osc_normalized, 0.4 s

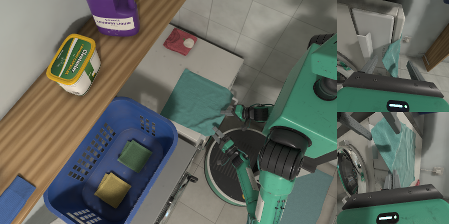R 313 -25 22, 81 18 -55, 54 13 83, 2. L 310 87 -9, 92 -38 -4, 3 -2 100, 85. Base. Camera 293 577 1403, 19 -31 -93, -87 -49 -2

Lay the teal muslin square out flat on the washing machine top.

[0.000, 0.000, 0.000, 0.000, 0.000, 0.000, 1.00, 0.021, -0.050, 0.004, 0.011, 0.008, 0.000, -0.47, 0.000, 0.000, 0.000]
